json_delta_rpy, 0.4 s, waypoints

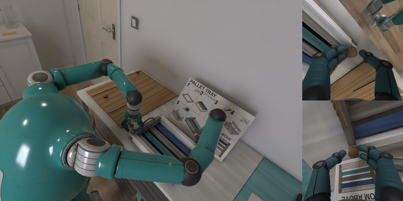R 576 -405 906, 0 -2 -100, 24 97 -1, 32, tips 0 -25 145, 12 25 147, -12 25 146. L 355 -90 907, -1 1 -100, -68 73 1, 31, tips 0 25 145, 12 -23 146, -12 -24 146. Base. Camera -51 -575 1683, 55 51 -66, 74 -67 10

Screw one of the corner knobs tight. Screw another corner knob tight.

{"right": {"position": {"x": 0.6, "y": 0.6, "z": -0.2}, "rotation": {"roll": 0.5, "pitch": 1.0, "yaw": 49.7}, "grip": 0.27, "thumb": {"thumb_x": 0.0, "thumb_y": -1.0, "thumb_z": -0.1}, "index": {"index_x": 0.0, "index_y": 1.0, "index_z": 0.0}, "middle": {"middle_x": 0.0, "middle_y": 0.9, "middle_z": -0.1}}, "left": {"position": {"x": -0.8, "y": -1.8, "z": 0.2}, "rotation": {"roll": -0.3, "pitch": -0.4, "yaw": 48.6}, "grip": 0.27, "thumb": {"thumb_x": 0.0, "thumb_y": 0.8, "thumb_z": -0.1}, "index": {"index_x": 0.0, "index_y": -1.2, "index_z": 0.0}, "middle": {"middle_x": 0.0, "middle_y": -0.8, "middle_z": -0.1}}}
